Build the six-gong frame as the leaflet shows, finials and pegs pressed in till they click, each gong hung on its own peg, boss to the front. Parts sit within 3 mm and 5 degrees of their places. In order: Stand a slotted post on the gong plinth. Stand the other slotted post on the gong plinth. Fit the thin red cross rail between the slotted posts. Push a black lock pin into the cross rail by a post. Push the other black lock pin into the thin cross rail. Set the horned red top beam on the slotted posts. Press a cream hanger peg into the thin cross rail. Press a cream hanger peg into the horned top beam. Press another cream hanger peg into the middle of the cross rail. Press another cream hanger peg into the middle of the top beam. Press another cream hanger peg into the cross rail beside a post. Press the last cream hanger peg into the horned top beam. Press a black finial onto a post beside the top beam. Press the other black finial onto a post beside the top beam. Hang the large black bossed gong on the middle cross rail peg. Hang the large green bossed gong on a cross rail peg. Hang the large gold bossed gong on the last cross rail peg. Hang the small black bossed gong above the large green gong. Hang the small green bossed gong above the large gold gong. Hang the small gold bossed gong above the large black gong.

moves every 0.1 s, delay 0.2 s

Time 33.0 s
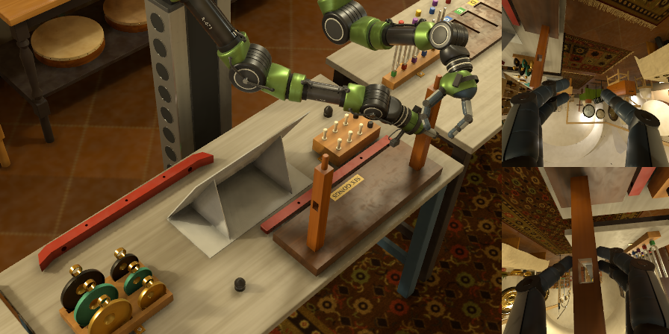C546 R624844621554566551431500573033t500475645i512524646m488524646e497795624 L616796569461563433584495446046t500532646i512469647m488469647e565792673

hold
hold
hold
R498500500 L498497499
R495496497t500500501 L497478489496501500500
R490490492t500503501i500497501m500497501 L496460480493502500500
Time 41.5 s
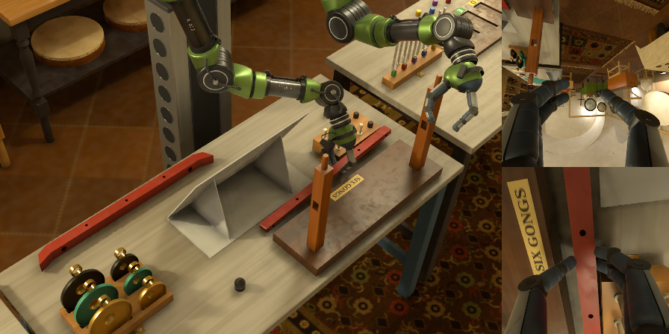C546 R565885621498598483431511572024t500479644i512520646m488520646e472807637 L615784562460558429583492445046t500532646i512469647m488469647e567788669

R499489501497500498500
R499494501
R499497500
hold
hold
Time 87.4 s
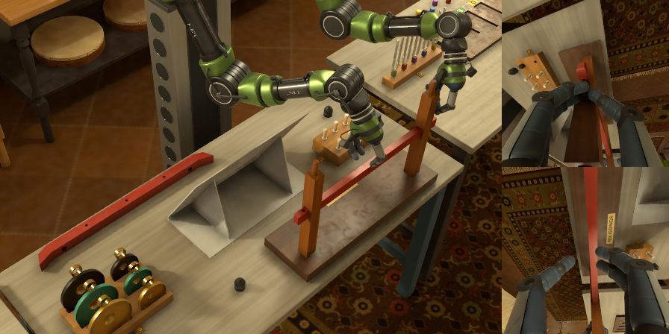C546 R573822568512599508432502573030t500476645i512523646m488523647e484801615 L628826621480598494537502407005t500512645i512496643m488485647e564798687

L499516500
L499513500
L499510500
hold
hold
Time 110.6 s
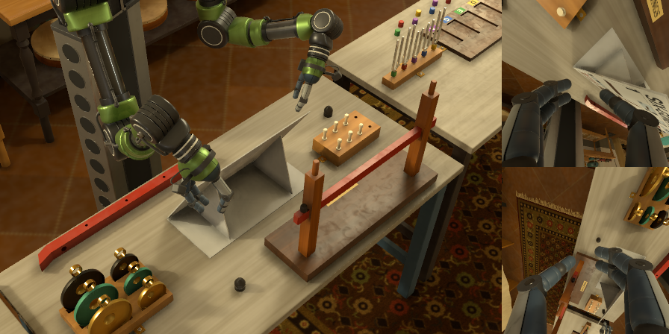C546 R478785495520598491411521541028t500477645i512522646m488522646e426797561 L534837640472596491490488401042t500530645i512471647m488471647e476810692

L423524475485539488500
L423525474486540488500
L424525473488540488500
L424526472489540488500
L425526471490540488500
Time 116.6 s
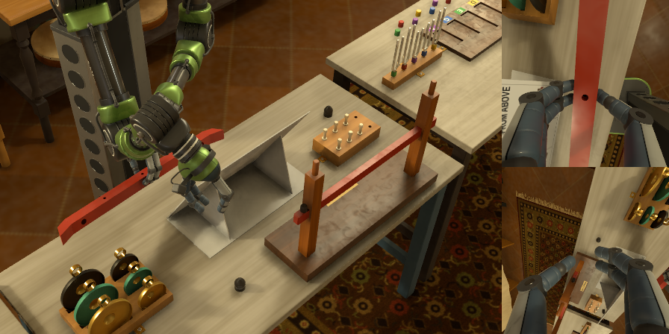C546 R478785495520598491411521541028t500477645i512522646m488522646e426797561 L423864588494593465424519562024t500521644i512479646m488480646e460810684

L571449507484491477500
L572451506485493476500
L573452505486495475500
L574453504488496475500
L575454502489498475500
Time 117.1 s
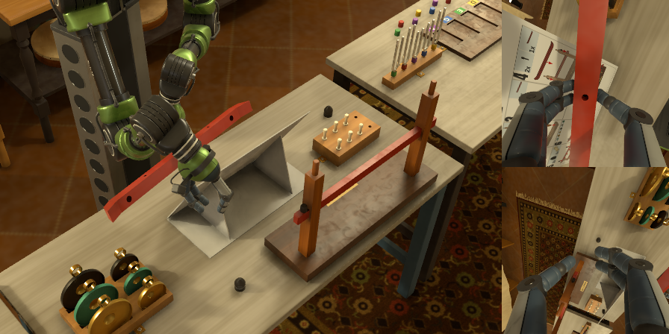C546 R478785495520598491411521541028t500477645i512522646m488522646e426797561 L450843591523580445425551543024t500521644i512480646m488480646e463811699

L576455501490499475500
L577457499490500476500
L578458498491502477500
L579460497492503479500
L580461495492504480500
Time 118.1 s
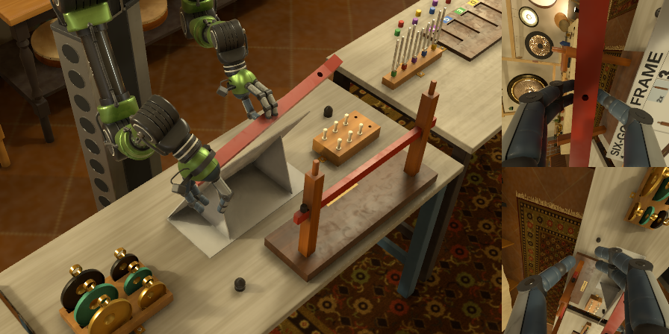C546 R478785495520598491411521541028t500477645i512522646m488522646e426797561 L513806590558535426471593521024t500521644i512480646m488480646e461811700

L586472488491506489500
L587474487491506490500
L587476487491506491500
L585480487491506493500
L581485487491506493500
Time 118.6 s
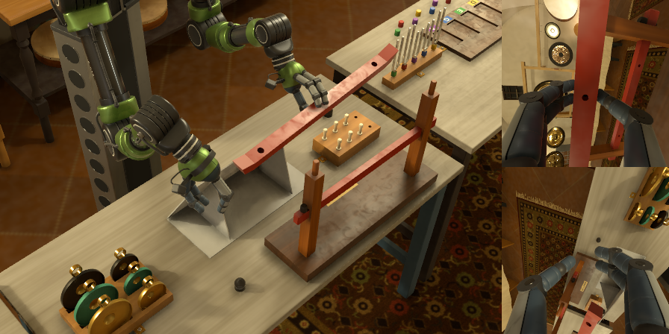C546 R478785495520598491411521541028t500477645i512522646m488522646e426797561 L545794586556517419487598512024t500521644i512480646m488480646e470810688

L571493488492505493500
L557500490494503493500
L538508493
L521512496498500497500
L510512498499500498500
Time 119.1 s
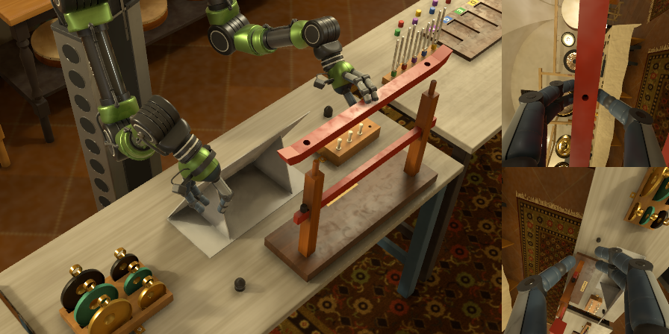C546 R478785495520598491411521541028t500477645i512522646m488522646e426797561 L572788582551504414496600502024t500521644i512480646m488480646e486806678

hold
hold
hold
hold
hold
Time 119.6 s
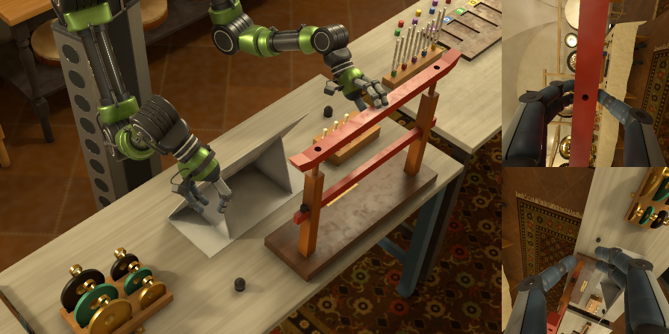C546 R478785495520598491411521541028t500477645i512522646m488522646e426797561 L578791580550500413501600500024t500521644i512480646m488480646e488805678

L502502500
hold
L502502500
hold
hold
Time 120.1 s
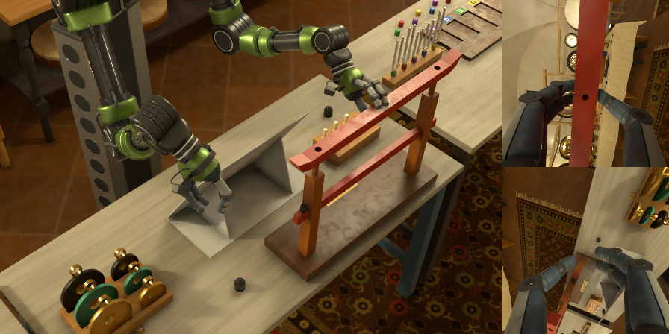C546 R478785495520598491411521541028t500477645i512522646m488522646e426797561 L579791580550500414501600500024t500521644i512480646m488480646e488805678

L502505500498500499500
L502507500497500499500
L501508501
hold
L501505501
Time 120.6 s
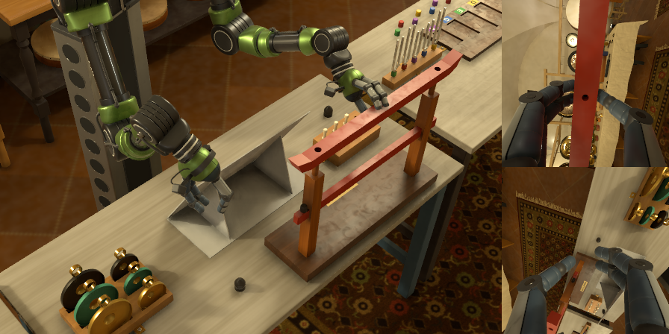C546 R478785495520598491411521541028t500477645i512522646m488522646e426797561 L579792580550499414501600499024t500521644i512480646m488480646e488806678

L502506500
L502508500500501500500
L502509500
L502509500
L502508500500500500500
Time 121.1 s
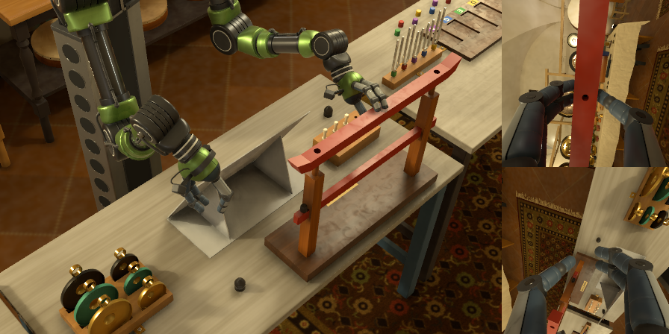C546 R478785495520598491411521541028t500477645i512522646m488522646e426797561 L579794580550497413502600498024t500521644i512480646m488480646e487806679

L501507500
L501506500
Lt500478491i500519492m500520492
hold
hold
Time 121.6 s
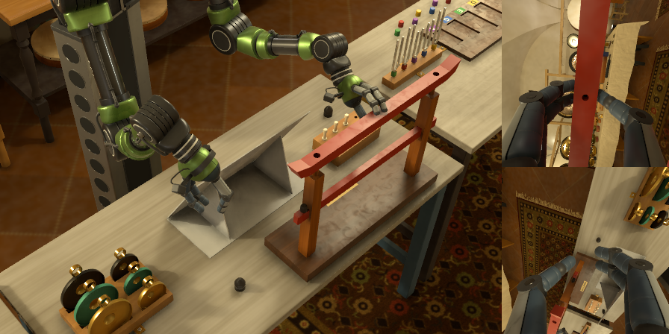C546 R478785495520598491411521541028t500477645i512522646m488522646e426797561 L579796580550497413502600498024t500521644i512480646m488480646e486806679

hold
L502505500
L501509500
L501514500
L501517501
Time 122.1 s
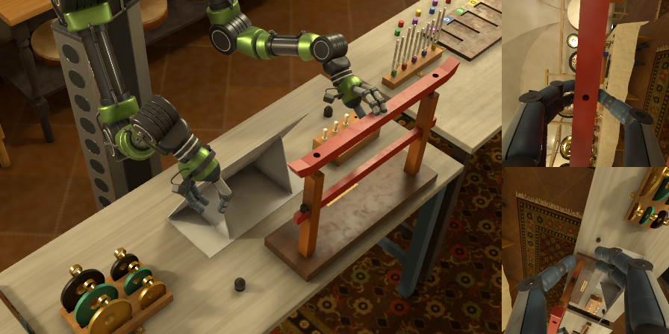C546 R478785495520598491411521541028t500477645i512522646m488522646e426797561 L579797580550497413502600498024t500521644i512480646m488480646e486806679

L501519500
L502519500
L502516500
L502513500
hold
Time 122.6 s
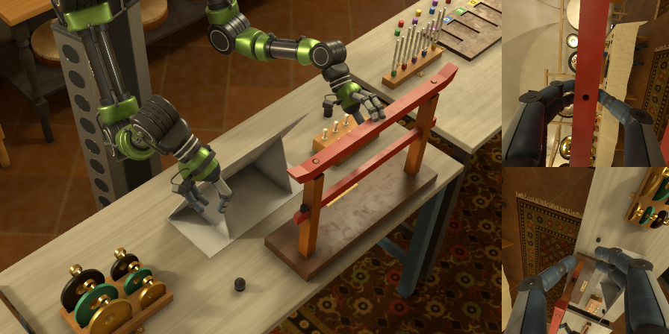C546 R478785495520598491411521541028t500477645i512522646m488522646e426797561 L578803580550497413502600498024t500521644i512480645m488480646e485807680

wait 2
L501504501t500483494i500514495m500515495
Lt500494499i500505499m500505499
Lt500501500i500499500m500499500
Lt500502500i500498500m500498500
Lt500503500i500498500m500498500
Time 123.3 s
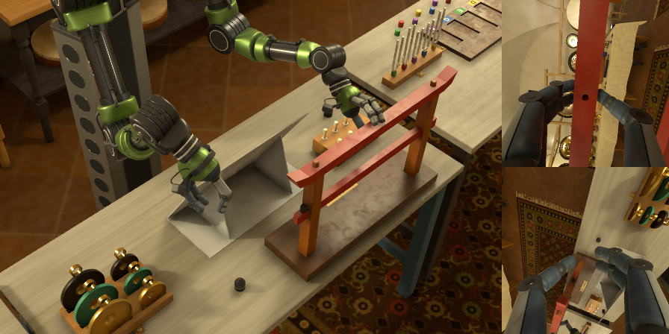C546 R478785495520598491411521541028t500477645i512522646m488522646e426797561 L578805580550497413502600498024t500521644i512480646m488480646e485807680

L502503500t500504500i500497500m500497500
Lt500506501i500495500m500494500
Li500494500m500494500
Li500496500m500496500
Lt500502500
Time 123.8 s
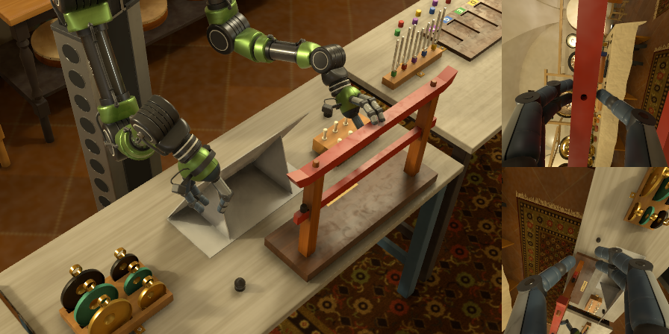C546 R478785495520598491411521541028t500477645i512522646m488522646e426797561 L578806580550497413502600498033t500525644i512476646m488476647e485807680

R503501501499499501500t500495500i500505500m500505500 L501502501
R506502504493494504500t500488500i500512500m500512500 L498502507t500501500
R510502508486488507500 L494503514t500496500i500504500m500504500
R515503513476480512500 L488503525499500501500m500505500
R518503517468474516500 L483505534498499503500t500496500i500505500m500505500
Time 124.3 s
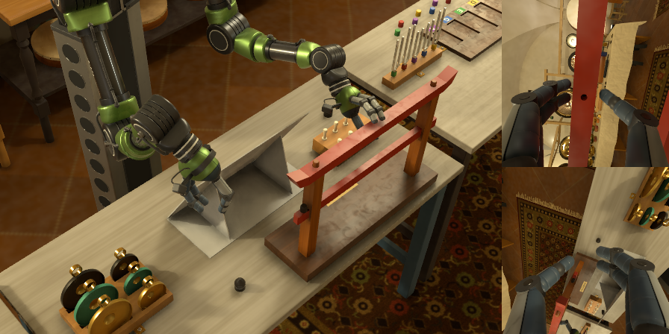C546 R478785495519598490410521539036t500473645i512526646m488526647e426797561 L578806581550497413502600498042t500530645i512471646m488471647e484807681

R519503518463469520500 L478511545495498509500t500496500i500504500m500505500
R519503519461467521500 L475519553492497514500t500496500i500504500m500505500
R518502518460466522500 L472529559489495520500t500499500i500501500m500501500
R518503517460466522500 L471538562487495523500t500494499i500505499m500505499
R517503516461466523500 L471545564486494526500t500498500i500503500m500502500
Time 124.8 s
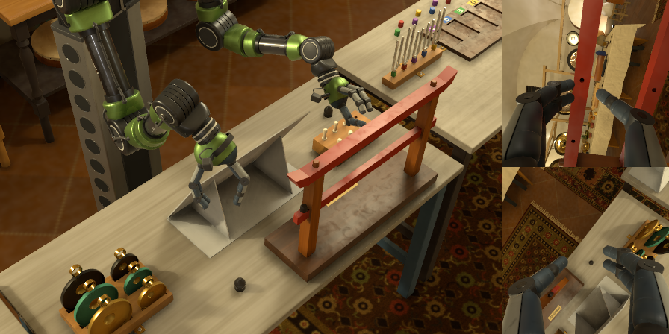C546 R483786500508589456400509500052t500465645i512534646m488534646e428802572 L571808594552497414495600493030t500524645i512477646m488477647e474810689

R517503516461466523500 L473549563485494527500t500494498i500505499m500506498
R516503516462465523500 L474553562484493529500t500501501i500500501m500500501
R516504516462465523500 L475554561484493529500
R516504515462464523500 L475556561483493530500i500499501m500498501
R516503514462464523500 L475556560483492530500
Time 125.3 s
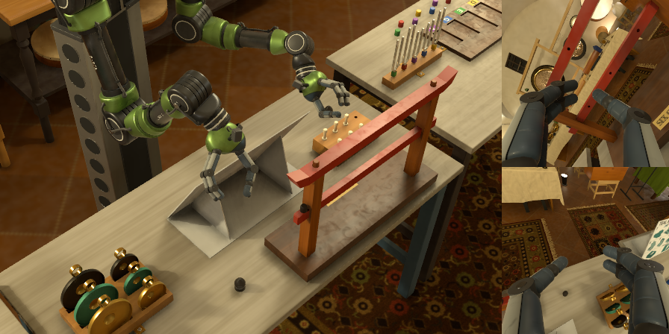C546 R489786506515558420413469461052t500465645i512534646m488534646e422807587 L559824619559500419463589474020t500519644i512481646m488482646e455810699

R516503514462464523500 L476557559483492530500
R516503513462464523500 L477558558483492531500
R515503513463464523500 L479560557483492531500
R515503512463464523500 L481561555482492532500
R516503512463464523500 L486561549482492533500
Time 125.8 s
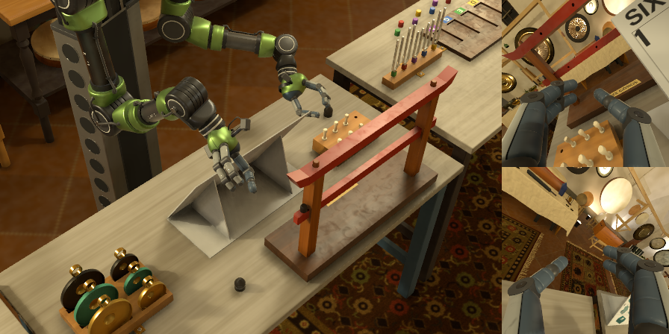C546 R495785511541525413448428454052t500465645i512534646m488534646e411810597 L550844640565507424438563453024t500521646i512480647m488480647e444809697

R516503512463463523500 L493560541482492532500
R516502511463463523500 L503552524485493529500
R516502511463463523500 L513541507488494524500
R517501511463463523500 L517527495492496516500
R517501511463464523500 L516517490496498509500
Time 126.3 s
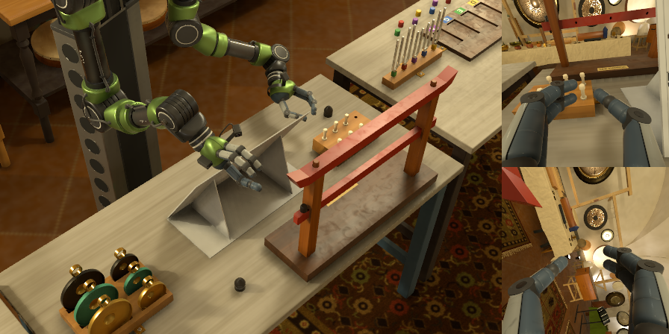C546 R501785516579503439495401488052t500465645i512534646m488534646e406811601 L543869661567518428426515434024t500521646i512480647m488480647e452810693

R518501511463464523500 L511510492
R518501511463463523500 L507506494
R519501511463463523500
R519500511463463523500
R521500512463463522500
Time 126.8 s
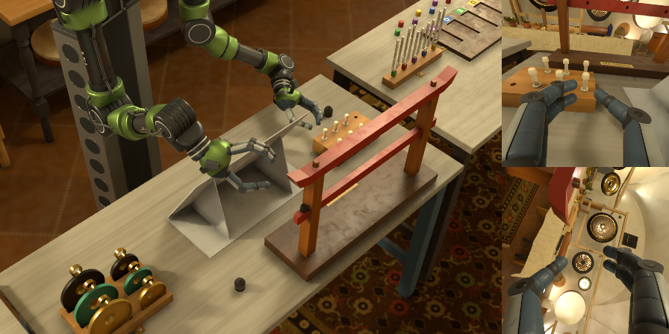C546 R508785521598510481517411541052t500465645i512534646m488534646e411810595 L548875659567522429427500431024t500521646i512480647m488480647e460811696

R522500514462463522500
R524501515462463521500
R525502516461464521500
R527503518461464520500
R528504520461464520500
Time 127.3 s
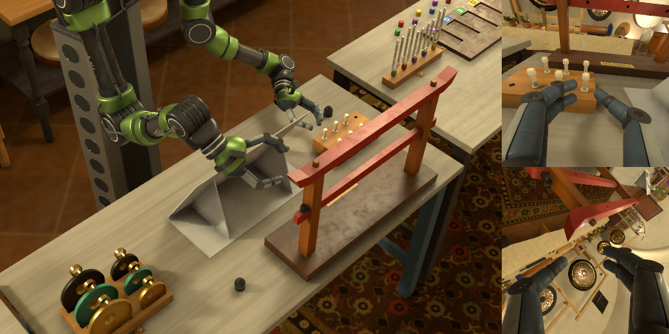C546 R516785527590539518506448585052t500465645i512534646m488534646e422807584 L548875658567522429427500431024t500521646i512480647m488480647e461811696

R531508523460464520500
R534511525460465519500
R536519525461467518500
R535525524464471516500
R530530518473479512500
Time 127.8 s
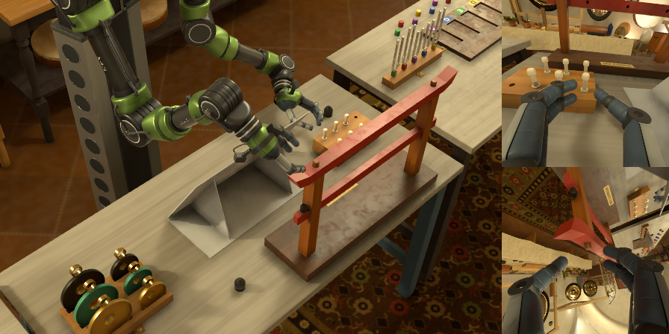C546 R526788536563573526467495594052t500465645i512534646m488534646e435802580 L548875658567522429427500431024t500521646i512480647m488480647e461811696

R525531513483487507500
R519530507
R516528505497497501500
R512521503
R508513502
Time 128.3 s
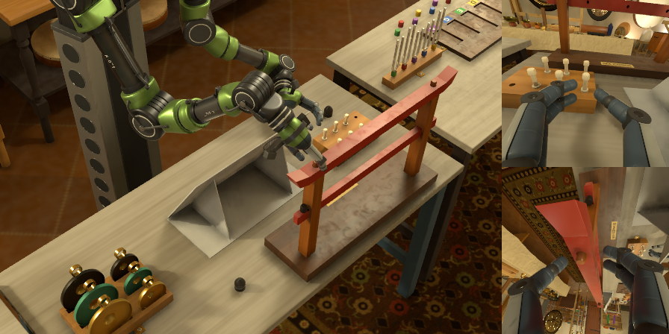C546 R536799542545588513441518579052t500465645i512534646m488534646e440801584 L548875658567522429427500431024t500521646i512480647m488480647e460811696

hold
hold
hold
hold
R502502500
